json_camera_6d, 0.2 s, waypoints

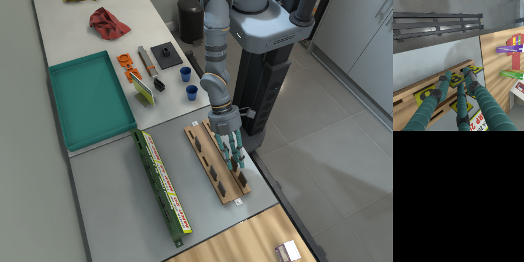R 136 111 885, 27 89 38, 74 6 -67, 32. Camera 1722, 0 -53 -85
{"arm": {"position": [0.136, 0.111, 0.885], "rotation": [0.616, -0.459, 0.640, 0.741, 0.062, -0.668], "gripper": 0.032}}

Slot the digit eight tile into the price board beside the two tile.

{"arm": {"position": [0.136, 0.110, 0.885], "rotation": [0.616, -0.459, 0.640, 0.741, 0.061, -0.669], "gripper": 0.000}}
